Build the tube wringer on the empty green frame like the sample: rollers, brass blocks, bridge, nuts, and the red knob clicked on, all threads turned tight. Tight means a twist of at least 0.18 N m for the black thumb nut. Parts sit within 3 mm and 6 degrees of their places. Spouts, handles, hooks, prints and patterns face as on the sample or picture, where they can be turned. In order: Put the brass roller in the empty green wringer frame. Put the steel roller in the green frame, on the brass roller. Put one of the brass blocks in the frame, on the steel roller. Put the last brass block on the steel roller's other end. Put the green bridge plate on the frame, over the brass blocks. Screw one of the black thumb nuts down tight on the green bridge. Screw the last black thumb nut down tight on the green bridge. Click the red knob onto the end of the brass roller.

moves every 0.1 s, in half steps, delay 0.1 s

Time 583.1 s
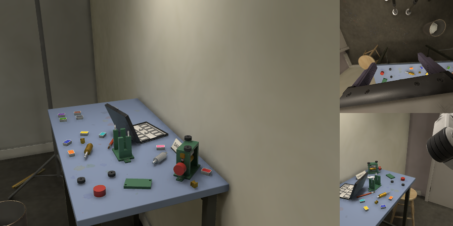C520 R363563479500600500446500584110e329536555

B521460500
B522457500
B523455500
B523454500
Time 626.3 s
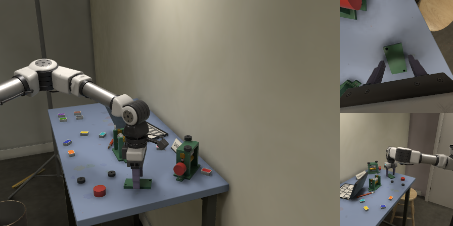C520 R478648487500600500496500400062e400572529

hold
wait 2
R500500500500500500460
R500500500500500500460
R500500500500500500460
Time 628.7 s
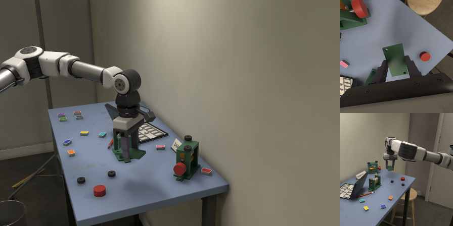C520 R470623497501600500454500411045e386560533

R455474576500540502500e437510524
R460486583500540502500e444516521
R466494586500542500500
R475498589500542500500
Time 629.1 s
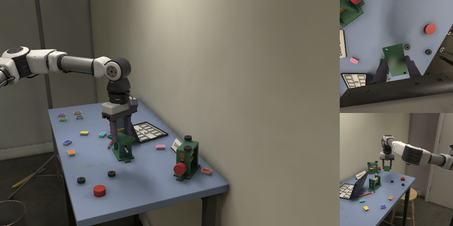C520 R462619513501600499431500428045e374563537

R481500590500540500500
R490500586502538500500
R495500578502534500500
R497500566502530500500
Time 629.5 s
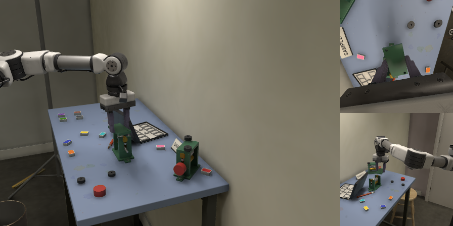C520 R460619530501600499414500449045e369565539

R499500555500524500500
R499500540500518500500
R502500527500512500500
R500500514
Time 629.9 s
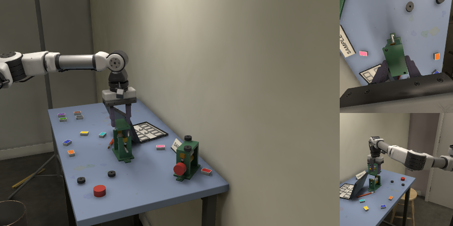C520 R459620539501600499408500461045e369567539

hold
hold
hold
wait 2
R502508500
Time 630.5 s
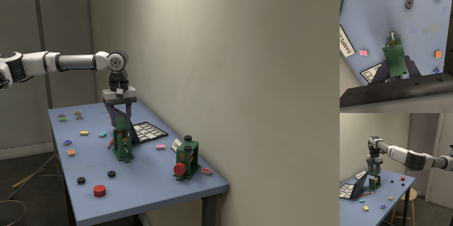C520 R459620540501600499408500461045e368567539

R502516500
R502520500
R500518498
R500522498
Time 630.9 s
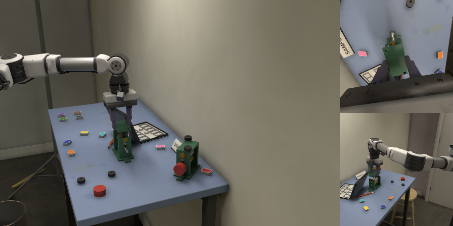C520 R460623540501600499408500461045e369569539

R500526500
R500522502
R500514500
R500506500
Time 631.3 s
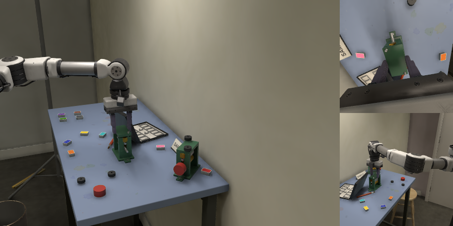C520 R460627540501600499408500461045e369571540

hold
hold
R500500500500500502510
hold
hold
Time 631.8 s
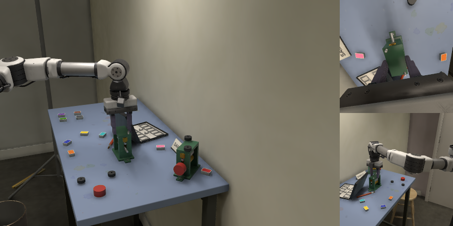C520 R460628540500600499408500461054e369571540

hold
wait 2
R500486500
R498472498
R498462489500494500500
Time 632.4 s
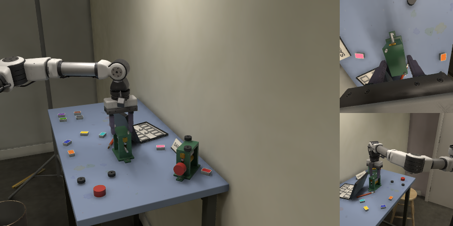C520 R460625540500600499408500461055e369569540

R496464477500486500500
R494472448500474500500
R493482420500466500500
R490498399500462500500
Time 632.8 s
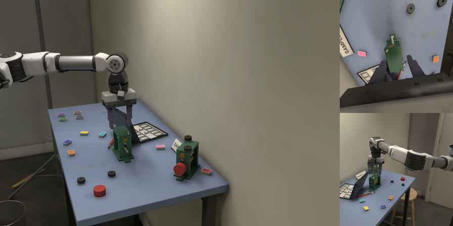C520 R459620533500600499413500450055e368565539

R489510393500460500486
R489528395500460500500
R490542403500460500500
R491554421500462500500
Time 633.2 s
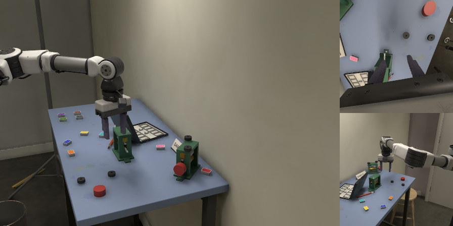C520 R457623512500600500430500429055e370563538

R493560442498468500500
R497562467498472500500
R499556482500478500500
R499544492500482498500
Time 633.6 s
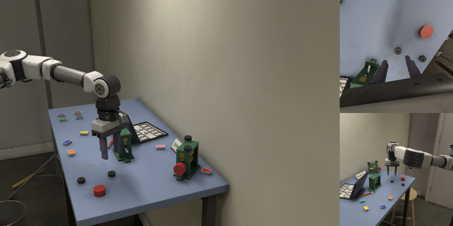C520 R455635501500600500447500415041e373567538

R499530496500488498500
R498516500
R500506500
hold
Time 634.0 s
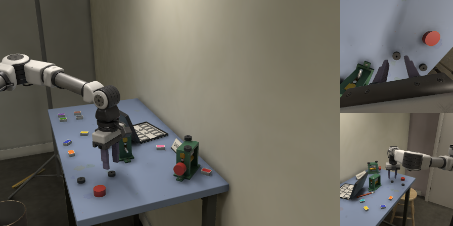C520 R455640500501600500454500411041e374568539

hold
R500516500
R500530500
R500536498
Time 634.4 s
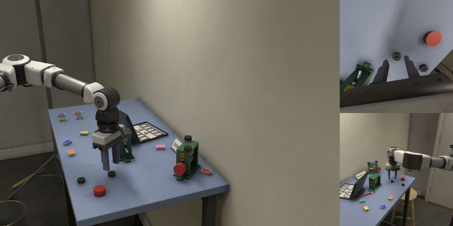C520 R455644500501600500453500412041e374570539

R500530500
R500526500
R500522500
R500514500
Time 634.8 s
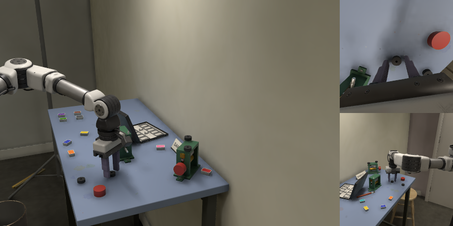C520 R455649500501600500453500412041e375573539

hold
hold
hold
R500500500500500500460
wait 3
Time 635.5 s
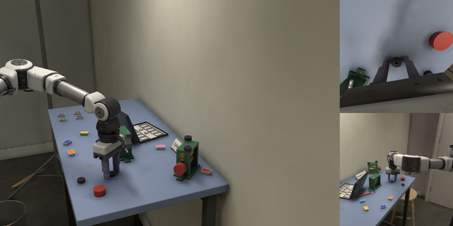C520 R455649500501600500453500412041e375573539

hold
hold
hold
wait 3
R500480500500494500500
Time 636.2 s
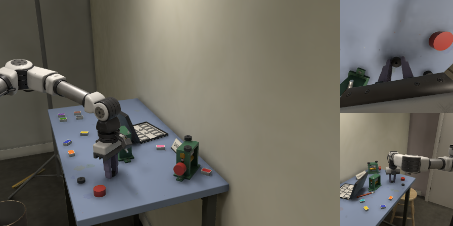C520 R455649500501600500453500412024e375573539

R500458500500486500500
R502440502500478500500
R502438502500470502500
R503434507500464500500
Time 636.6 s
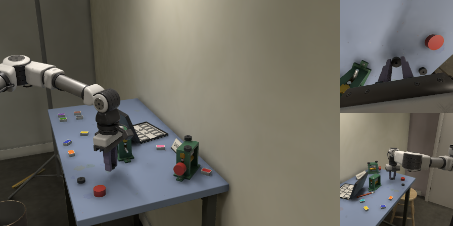C520 R456638501500600500469500405024e374567538

R504432511500460500500
R507432517500460500500
R510434524500462500500
R513440533500462500500
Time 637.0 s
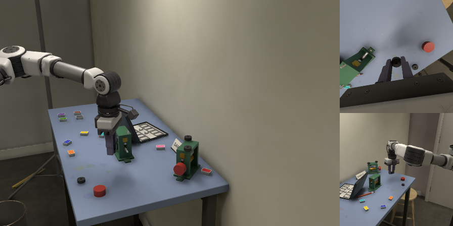C520 R457626504501600500493500400024e372560537

R516448541500462500500
R520462550500460500500
R523474558500460500500
R524488563500462500500
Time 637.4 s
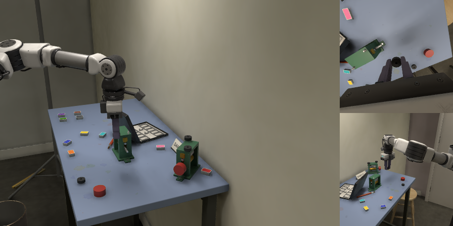C520 R461617513500600500520499402024e372556535

R526496565500462500500
R525500559500464500500
R521502554500468500500
R517500545502474500500
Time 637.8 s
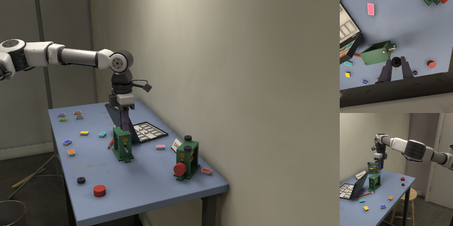C520 R465617526500600499544499410024e375556535

R514500537502480500500
R512500526500484500500
R507500517500482500500
R505500509500448498500
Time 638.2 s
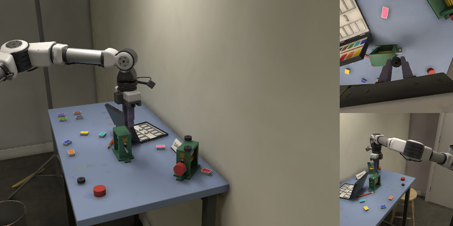C520 R468617532500600499556499417024e377556535

R502500502502410498500
R500500500500388500500
R500500500500384500500e500500500
R500500500500382500500e499510504
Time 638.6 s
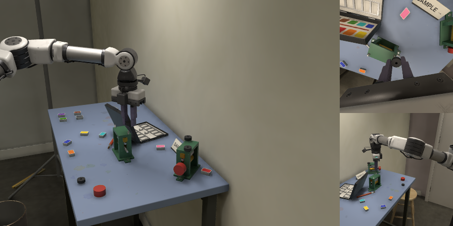C520 R468617532501600500596499471024e377554534

R500500500500382500500
R500500500500382500500e500506502
R500500500500382500500
R500502500500380500500
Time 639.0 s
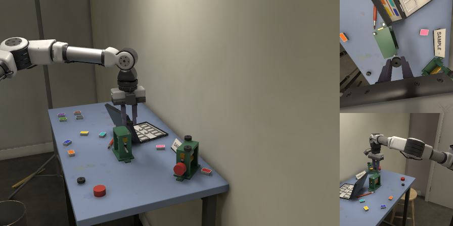C520 R468617532501600499587500550024e377555534

R500498500500388500500
R500498498500426500500
hold
hold
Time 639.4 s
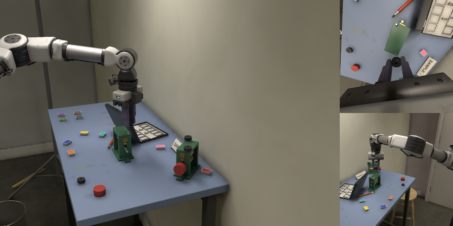C520 R468617532500600500549500587024e377551533

R500500500500500500500
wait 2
R497508504500492500500
R493516505500482500500
R491522505500476500500
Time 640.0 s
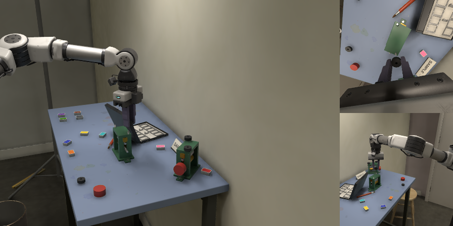C520 R468618532500600500546500589024e377551533

R491522505500476500500e493512507
R493520503500484500500e495510505
R498520502500492500500e499510504
R500516500
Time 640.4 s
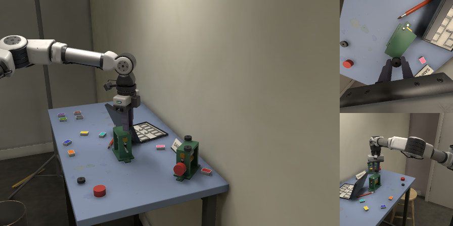C520 R466622533500600500533500594024e376553534

R500512500
R500514500
hold
hold
R500496500498502502500
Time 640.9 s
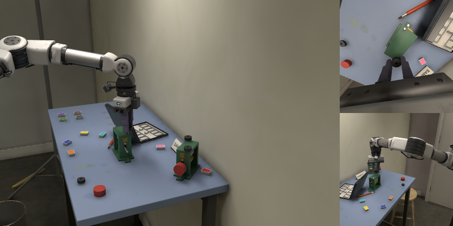C520 R466622533501600500533500594024e376553534

R500476500500504502500
R500460500500510500500
R502468498500516500500
R504484499500516500500
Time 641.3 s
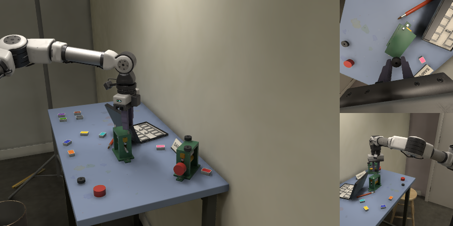C520 R466618533500600499537500593024e376552533

R507492497500512500500
R505496497500508500500
R505498497
R502500498500502500500
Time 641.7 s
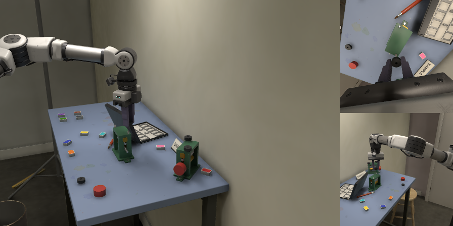C520 R467616532500600499544501590024e377551533

hold
hold
R498508502500494500500
R496518501500488500500
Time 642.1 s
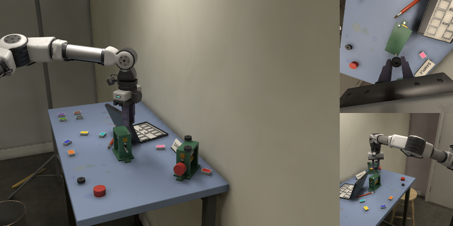C520 R467617532500600499544500590024e377552533

R495526503500482500500
R495526503500482500500
R495524503500488500500
R498520502
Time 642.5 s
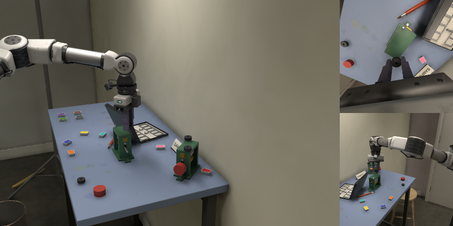C520 R466622533500600499534501594024e376553533

R500516500
R500514500
R500508500
hold
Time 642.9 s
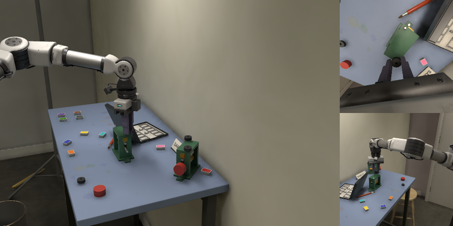C520 R466624533500600499533501594024e376554534

hold
R500502502500542500500
R500502502500586500500
R500502502500612500500
R500502502500614500500
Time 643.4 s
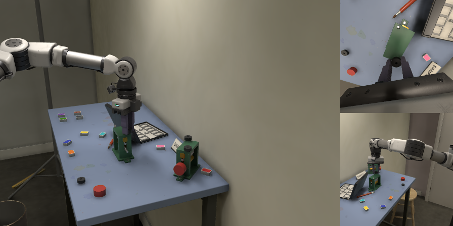C520 R466624533500600499565501576024e376556535

R500502502500614500500
R500502500500612500500
R500502500500612500500
R500502500498614500500
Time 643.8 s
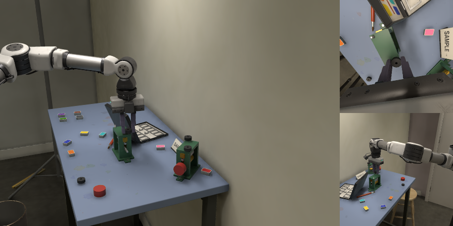C520 R466624533500600500600500509024e376560536

R500502502498614500500
R500502502498614500500
R500502502498612500500
R500502500498612500500
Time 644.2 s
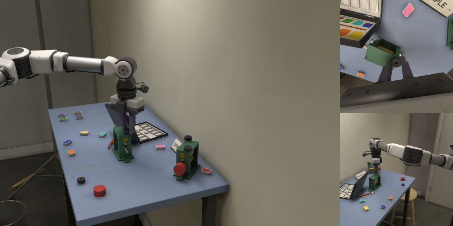C520 R467624533500600500577500436024e376564537

R500502500498612500500e499526506
R500502500498612500500
R500502500498612500500
R500502502498614502500
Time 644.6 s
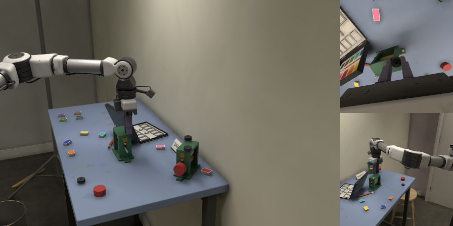C520 R467624533501600500510500401024e376568538

R500502502498614502500
R500502500498612502500
R500502500500612502500
R500502500500612502500
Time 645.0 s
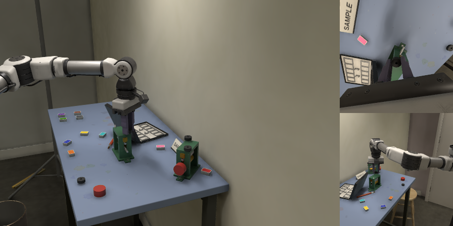C520 R467624533501600500437500422024e376570538

R500502502500612502500
R500502502500612502500
R500502502500614502500
R500502502500614502500
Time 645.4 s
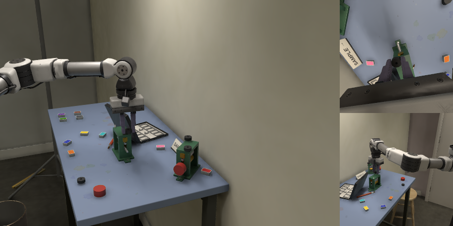C520 R467624533501600500400501498024e376572539

R500502500500612502500
R500502500500612502500
R500502500500612502500
R500502502500614500500
